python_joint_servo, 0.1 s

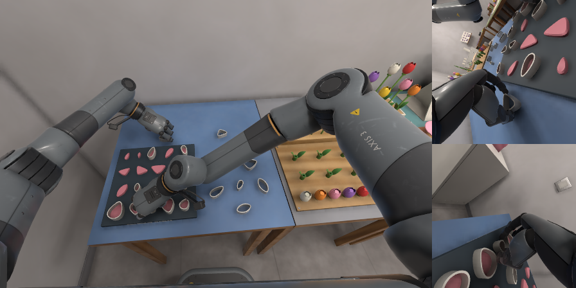R joints 86 22 -116 97 -25 3 72, 340 194 33, 25 27 -93, -55 83 10, 15, tips 16 25 123, 26 69 125, 6 43 66, -13 41 59. L joints 50 40 -44 58 107 -77 -116, 638 186 23, 29 -24 -93, 51 86 -6, 23, tips 17 -19 123, 26 -73 125, 6 -43 73, -13 -40 65. Torso joints 670. Base. Head -2 52. Camera 125 -2 617, 61 -2 -79, -3 -100 0
right.servo_j([1.502, 0.389, -2.021, 1.698, -0.431, 0.058, 1.265])
right.gripper.move(0.015)
right.move_thumb(0.016, 0.025, 0.123)
right.move_index(0.026, 0.069, 0.125)
right.move_middle(0.006, 0.043, 0.066)
right.move_ring(-0.013, 0.041, 0.059)
left.servo_j([0.872, 0.692, -0.766, 1.007, 1.859, -1.345, -2.028])
left.gripper.move(0.023)
left.move_thumb(0.017, -0.019, 0.123)
left.move_index(0.026, -0.073, 0.125)
left.move_middle(0.006, -0.043, 0.073)
left.move_ring(-0.013, -0.040, 0.065)
torso.move(0.670)
base.move(0.000, 0.000, 0.000)
head.move(-0.030, 0.909)

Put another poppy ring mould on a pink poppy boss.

right.servo_j([1.499, 0.392, -2.020, 1.700, -0.433, 0.060, 1.263])
right.gripper.move(0.021)
right.move_thumb(0.017, 0.018, 0.123)
right.move_index(0.025, 0.070, 0.125)
right.move_middle(0.006, 0.044, 0.066)
left.servo_j([0.873, 0.691, -0.767, 1.006, 1.858, -1.345, -2.027])
left.gripper.move(0.008)
left.move_thumb(0.018, -0.025, 0.123)
left.move_index(0.026, -0.066, 0.124)
left.move_middle(0.006, -0.043, 0.070)
left.move_ring(-0.013, -0.040, 0.062)
head.move(-0.033, 0.908)
